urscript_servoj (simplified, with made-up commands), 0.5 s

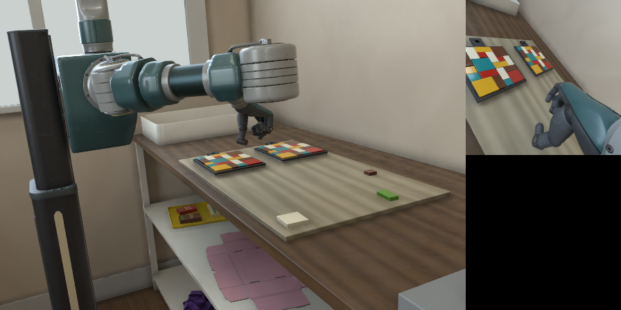R joints 97 56 -98 140 56 -68 67, 414 -63 126, 1 2 -100, 91 42 2, 31, tips 16 15 108, 16 79 108, 6 44 74, -10 40 66, -21 39 60. Torso joints 641. Base. Camera -97 -1101 400, 38 89 -25, 91 -41 -7
servoj([1.6898, 0.9760, -1.7070, 2.4392, 0.9829, -1.1791, 1.1780])
rq_move(173)
set_thumb([0.016, 0.015, 0.108])
set_index([0.016, 0.079, 0.108])
set_middle([0.006, 0.044, 0.074])
set_ring([-0.010, 0.040, 0.066])
set_little([-0.021, 0.039, 0.060])
set_torso([0.641])
set_base([0.000, 0.000, 0.0000])

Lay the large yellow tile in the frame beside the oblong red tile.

servoj([1.7017, 1.1435, -1.7105, 2.3856, 1.1177, -1.0336, 0.8370])
set_base([0.000, 0.000, 0.0003])
